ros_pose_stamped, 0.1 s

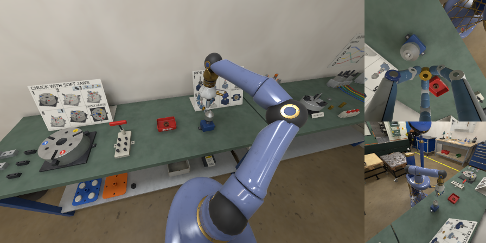R 536 -34 209, 0 0 -100, -44 90 0, 21, tips 0 -18 146, 16 10 146, -16 9 146. Base. Head -5 47. Camera 20 144 666, 68 -6 -73, -9 -100 0
pose: {position: {x: 0.5355, y: -0.0341, z: 0.2085}, orientation: {x: -0.225, y: 0.974, z: 0.001, w: 0.003}}
gripper: {position: 0.0207}
thumb: {thumb_x: 0.0000, thumb_y: -0.0180, thumb_z: 0.1463}
index: {index_x: 0.0161, index_y: 0.0095, index_z: 0.1460}
middle: {middle_x: -0.0160, middle_y: 0.0091, middle_z: 0.1463}
base: {forward: 0.0000, left: 0.0000, turn_left: 0.000}
head: {pan: -0.092, tilt: 0.822}

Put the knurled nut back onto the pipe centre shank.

pose: {position: {x: 0.5546, y: -0.0681, z: 0.2033}, orientation: {x: -0.304, y: 0.953, z: -0.002, w: 0.001}}
gripper: {position: 0.0058}
thumb: {thumb_x: 0.0000, thumb_y: -0.0050, thumb_z: 0.1397}
index: {index_x: 0.0006, index_y: 0.0005, index_z: 0.1372}
middle: {middle_x: 0.0000, middle_y: -0.0012, middle_z: 0.1374}
